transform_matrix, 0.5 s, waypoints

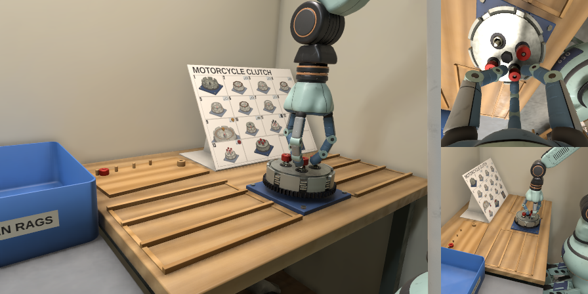R 258 39 91, 0 0 -100, -100 5 0, 27, tips 0 -22 147, 19 10 147, -19 11 147. Base. Camera -197 486 258, 85 -47 -24, -48 -88 4
matrix: -0.048 -0.999 -0.004 0.258 -0.999 0.048 0.004 0.039 -0.004 0.005 -1.000 0.091; gripper: 0.027; thumb: 0.000 -0.022 0.147; index: 0.019 0.010 0.147; middle: -0.019 0.011 0.147
base: 0.000 0.000 0.000

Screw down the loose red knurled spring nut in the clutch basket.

matrix: -0.096 -0.995 -0.001 0.257 -0.995 0.096 0.005 0.039 -0.005 0.002 -1.000 0.091; gripper: 0.015; thumb: 0.000 -0.016 0.147; index: 0.014 0.008 0.147; middle: -0.014 0.008 0.147
base: 0.000 -0.001 -0.001
